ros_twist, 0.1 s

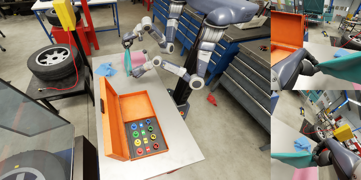R 511 -101 283, 6 -24 -97, 94 -30 14, 0, tips 16 44 122, 23 57 125, 6 55 124, -10 43 56, -22 41 51. L 516 41 138, 30 -60 -74, -90 -44 0, 0, tips 14 -36 126, 21 -48 125, 7 -50 127, -11 -43 56, -22 -42 51. Base. Camera 670 765 817, -16 -62 -77, -97 26 -1

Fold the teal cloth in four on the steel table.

right_twist: {linear: {x: 0.009, y: 0.003, z: -0.070}, angular: {x: 0.24, y: 0.10, z: 0.30}}
right_gripper: {position: 0.000}
right_thumb: {thumb_x: 0.000, thumb_y: 0.000, thumb_z: 0.000}
right_index: {index_x: 0.000, index_y: 0.000, index_z: 0.000}
right_middle: {middle_x: 0.000, middle_y: 0.000, middle_z: 0.000}
right_ring: {ring_x: 0.000, ring_y: 0.000, ring_z: 0.000}
right_little: {little_x: 0.000, little_y: 0.000, little_z: 0.000}
left_twist: {linear: {x: -0.004, y: 0.067, z: 0.040}, angular: {x: 0.52, y: 0.17, z: -0.37}}
left_gripper: {position: 0.000}
left_thumb: {thumb_x: 0.000, thumb_y: 0.000, thumb_z: 0.000}
left_index: {index_x: 0.000, index_y: 0.000, index_z: 0.000}
left_middle: {middle_x: 0.000, middle_y: 0.000, middle_z: 0.000}
left_ring: {ring_x: 0.000, ring_y: 0.000, ring_z: 0.000}
left_little: {little_x: 0.000, little_y: 0.000, little_z: 0.000}
cmd_vel: {linear: {x: 0.000, y: 0.000}, angular: {z: 0.00}}
